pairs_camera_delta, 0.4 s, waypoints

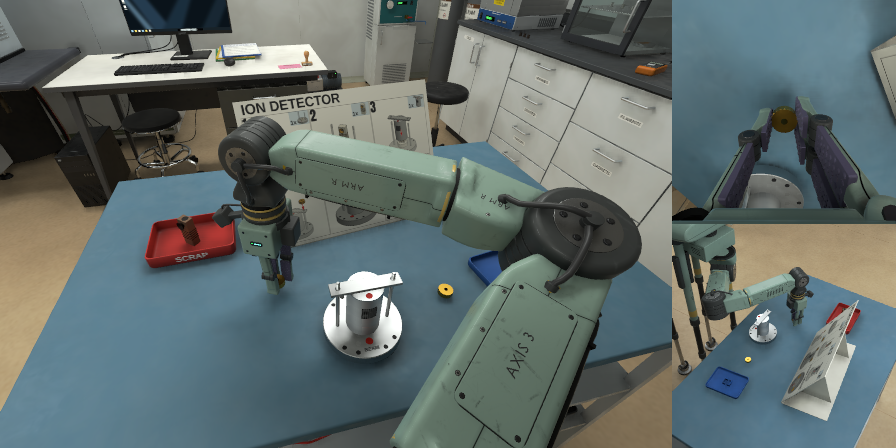R -104 95 576, 0 77 64, 23 -62 75, 23. Base. Head -9 40. Camera 490, 0 -77 -64

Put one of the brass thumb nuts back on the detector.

position x=+0 y=-14 z=-12 rotation rx=-0.1 ry=+0.1 rz=+0.1 grip=-10 | base forward=+0 left=+0 turn_left=+0.0 | head pan=+0.1 tilt=+0.0
